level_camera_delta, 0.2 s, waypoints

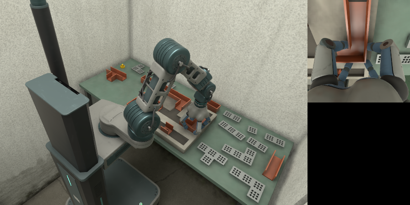R 259 799 734, 0 100 1, 7 1 -100, 65, tips 0 -47 157, 40 0 156, 0 37 156, -40 0 156. Base. Camera 857, 4 66 75, 100 -6 0

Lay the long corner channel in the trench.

R500501500500500500493t500502499i498498500m500499499r503498500 B500500500
